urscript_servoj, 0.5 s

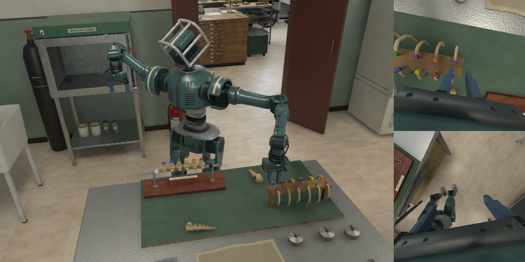R joints 0 119 32 123 -48 98 -136, 289 -300 415, 0 0 -100, 0 -100 0, 110. L joints 73 93 -81 79 93 -83 22, 338 631 166, 0 -1 -100, 59 -81 0, 28. Torso joints 496. Base. Camera 1482 947 1079, -74 -46 -49, -51 86 -3
servoj([0.0020, 2.0689, 0.5639, 2.1460, -0.8457, 1.7053, -2.3674]) # right
rq_move(0) # right
servoj([1.2742, 1.6210, -1.4136, 1.3749, 1.6175, -1.4410, 0.3865]) # left
rq_move(190) # left
set_torso([0.496])
set_base([0.000, 0.000, 0.0000])

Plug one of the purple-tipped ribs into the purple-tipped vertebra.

servoj([1.2635, 1.5934, -1.4120, 1.2818, 1.6139, -1.4348, 0.3834]) # left
set_base([0.000, 0.000, 0.0003])
